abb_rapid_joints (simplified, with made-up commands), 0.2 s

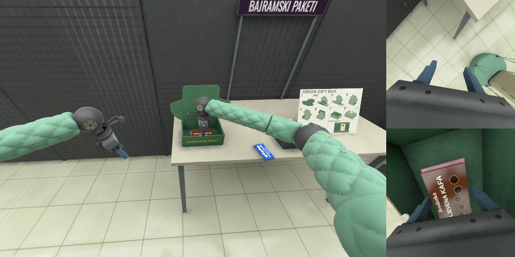R joints 69 32 -78 89 72 -90 -36, 845 -113 39, 0 0 -100, 100 0 0, 97. L joints 70 69 -75 129 81 -76 3, 616 284 151, 15 -22 -96, -83 -56 0, 65. Torso joints 651. Base. Camera 149 -4 642, 78 -6 -63, -7 -100 0
T_ROB_R: MoveAbsJ [69.3,32.4,-77.5,89.2,72.3,-90.5,-35.5], v10, fine, tool0;
T_ROB_R: g_MoveTo 96.5;
T_ROB_L: MoveAbsJ [69.6,69.2,-74.9,129.0,80.8,-76.0,2.7], v10, fine, tool0;
T_ROB_L: g_MoveTo 65.1;
Set_torso [650.8];
Set_base [0.0,0.0,0.0];

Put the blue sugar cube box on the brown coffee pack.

T_ROB_R: MoveAbsJ [70.3,32.7,-76.9,89.9,73.1,-91.8,-35.2], v100, fine, tool0;
